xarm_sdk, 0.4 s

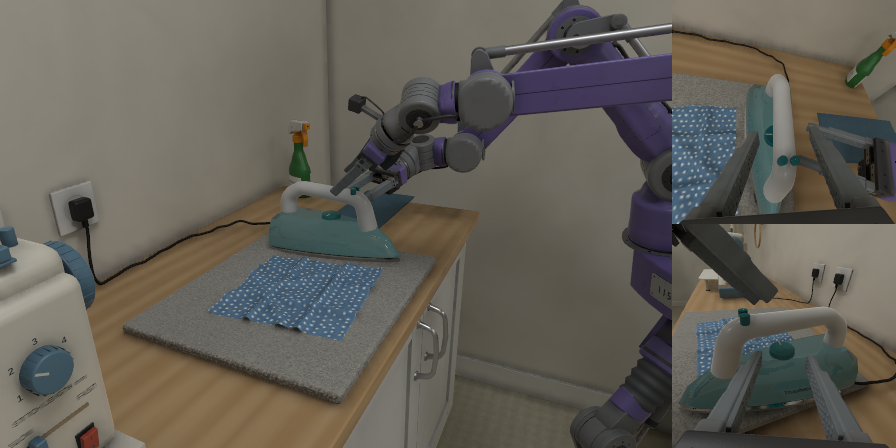R 556 -426 120, 90 35 -26, 36 -93 0, 52. L 591 -369 183, 33 -67 -66, -66 -67 34, 60. Camera 900 514 457, -29 -88 -37, -95 32 -2
right.set_servo_cartesian([555.6, -425.8, 120.3, -179.8, -74.8, 21.2])
right.set_gripper_position(553)
left.set_servo_cartesian([590.8, -368.6, 183.3, 152.5, -41.6, -25.7])
left.set_gripper_position(637)

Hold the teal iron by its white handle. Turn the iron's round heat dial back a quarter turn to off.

right.set_servo_cartesian([574.3, -417.0, 113.8, -179.8, -74.8, 21.2])
left.set_servo_cartesian([598.7, -384.8, 167.3, 152.5, -41.6, -25.7])
